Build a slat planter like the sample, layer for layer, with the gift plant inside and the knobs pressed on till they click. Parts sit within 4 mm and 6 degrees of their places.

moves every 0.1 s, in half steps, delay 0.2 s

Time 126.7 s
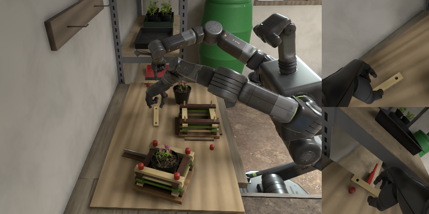C532 R493657582500600500506500600021t515522625i516572626m507544574r490540566l478539560e567597582 L493657504500600500600500500021t515478624i515428625m506457574r490460566l479461559e553594433

L501510497t500498500i500501500
L501536497501500502500t500493499i500507499m500500499r500500499l500500499
L501552497t500498500i500502500m500499500r499500500l501500500
L503550497t500493499i500507499m500500499r500500499l500500499
L504532499t500502500i500499500m500500501r500500501l500500501
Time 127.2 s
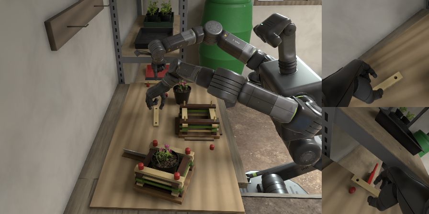C532 R493657582500600500506500600021t515522625i516572626m507544574r490540566l478539560e566597582 L493660504500600500600500500017t515476624i515430625m506457574r490460566l479461559e553596433

L504514499
hold
Lt499504501i499497501
Lt499504501
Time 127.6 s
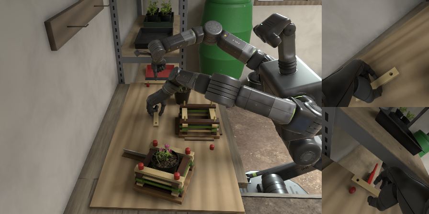C532 R493657582500600500505500600021t515522625i516572626m507544574r490540566l478539560e566597582 L493668504500600500600500500013t515473624i516432625m506457574r490460566l478461560e551599433

L501500497t499498501i499503501
L501498497t500496500i500504500
L501498497t500495500i500505500
Lt500495500i500507500
Lt500496500
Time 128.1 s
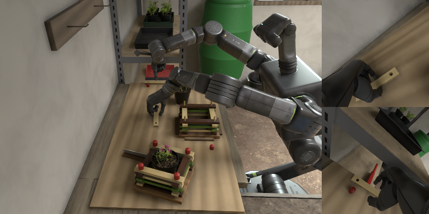C532 R493657582500600500506500600021t515522625i516572626m507544574r490540566l478539560e566597582 L493668504500600500600500500013t515473625i515433626m506457574r490460567l478461560e551599433

L504502499t500499500i500504499
Lt501494498i502509497m500500499r500500499l500500499e500500506
Lt501487496i502515495m500500497r500500497l501500497
Lt502483494i503518494
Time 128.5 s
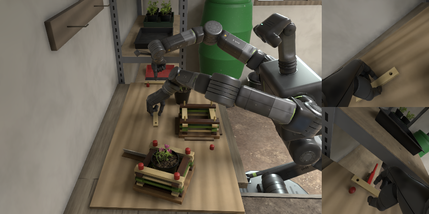C532 R493657582500600500506500600021t515522625i516572626m507544574r490540566l478539560e566597582 L493668504499600500600501500009t515470625i515435627m506457574r490460567l478461560e551599433

Lm500500497r500500497l501499497
Lm500500497r500500497
Lt501484495m500500497r500500497l500500498
Lm500500497r500500497l500500498
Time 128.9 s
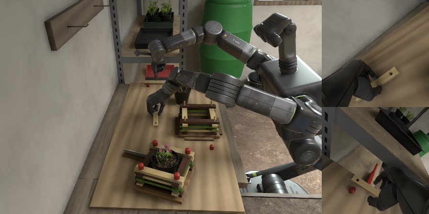C532 R493657582500600500506500600021t515522625i516572626m507544574r490540566l478539560e566597582 L493668504499600500600501500007t515469624i515437626m506457572r490460564l479461557e551599434

hold
L507484495m500500497r500499497l500499498
L514456491
L531430480502502499500m500500497r500499498l500499498
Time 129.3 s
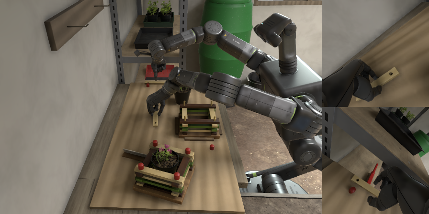C532 R493657582500600500506500600021t515522625i516572626m507544574r490540566l478539560e566597582 L493668504499600500600501500007t515468624i515437626m506456568r490460560l479460554e551599434

L556424465502504499500e527448450
L571426454500504500500t502484495m500499498r500499498l500499498
L576428450
L578430451499504498500
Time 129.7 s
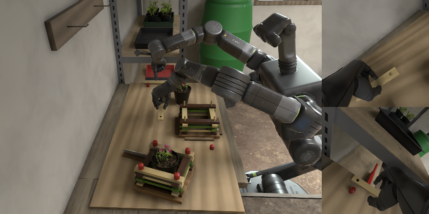C532 R493657582500600500506500600021t515522625i516572626m507544574r490540566l478539560e567596582 L501654499500600500600500498007t515468624i516437626m506456564r490459557l478459552e555591427

L578432451499504498500m500499499r499499499e544458438
L573438455499504498500e544464444
L564444460e538474452
L543464472499502498500e525486468
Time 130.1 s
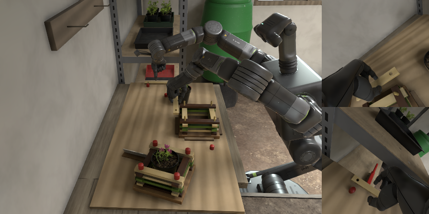C532 R493657582500600500506500600021t515522625i516572626m507544574r490540566l478539560e566597582 L518640489499600500600501496008t515468624i516437626m506455563r490458556l478458551e564581413

L519482487
hold
hold
L502498499
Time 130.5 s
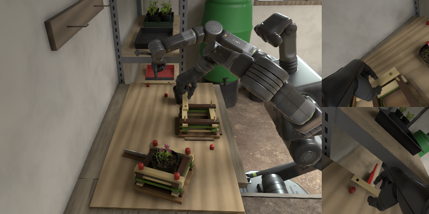C532 R493657582500600500506500600021t515522625i516572626m507544574r490540566l478539560e566597582 L525634484500600500600500495008t515468624i516437626m506455563r490458556l478458550e570576406

R504508505 L504510499
R505532515 L504534501498500501500
R503546520e494534519 L503546501
R502542518e493536515 L501536502
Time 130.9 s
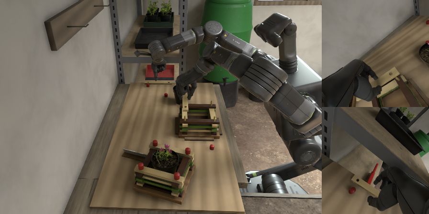C532 R493659583500600500505500600021t515522625i516572626m507544574r490540566l478539560e566597582 L525636484500600500600500495008t515468624i516437626m506455563r490458556l478458550e570577406

R503528509e495526510 L502524499500500500500
R503516503500500500500 L503518497
R504510501 L503512497
hold
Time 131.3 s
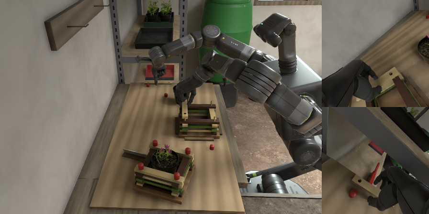C532 R493667586500600500506500600021t515522625i516572626m507544574r490540566l478539560e566603586 L525643485500600499600500495008t515468624i516437626m506455563r490458556l478458550e567579407

Ri499500500
Rt499500500
hold
Rt500505500i500493500 L502506499
R501498497 L502522499
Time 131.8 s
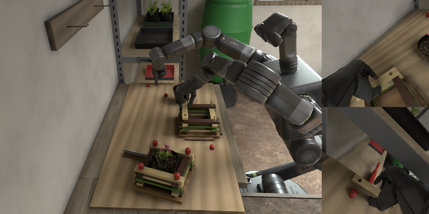C532 R493668587500600500506500600021t515522624i515572626m507544574r490540566l478539560e566604586 L525645485500600499600500495008t515468624i516437626m506455563r490458556l478458550e567580407

R501496497t500505500i501492500 L501524497
R502496499t500506500i501492500 L501512497
Rt500506500i501492500
Rt500506500i500497499
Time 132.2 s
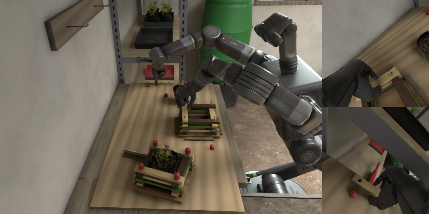C532 R493668586500600499506501600016t515524625i515566626m507544574r490540566l478539560e566604586 L525649485500600499600500495008t515468624i516437626m506455563r490458556l478458550e566581407

Rt500504499i500493498
R501500497t501510497i502487496m500500498r500500498l500501498
R501502497t501515495i503481494m500500497r500500497l501500497
Rt501516495i503480493m500500497r500500497l501501497
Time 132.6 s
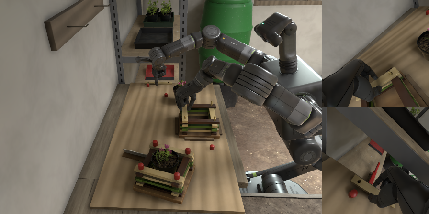C532 R493668587500600500506500600010t515529625i515563626m507544574r490540566l478539560e566604586 L525649485500600499600500495008t515468624i516437626m506455563r490458556l478458550e565581407

Rm500500497r500500497l501501497
Rm500500497r500500497
Rm500500497r500500497l500500498
Rm500500497r500500497l500500498
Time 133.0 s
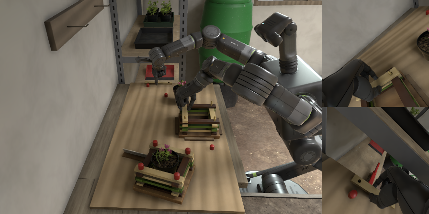C532 R493668587500600500506500600008t515530624i515562626m507544571r490540563l479540556e566604586 L525649485500600499600500495008t515469624i516437626m506455563r490458556l478458550e565581407

hold
Rm500500497r500501497l500501498 Lt501492498i501509498
L502496499t499500500i500501500
Rm500500497l500501498 Lt500501500i500499500
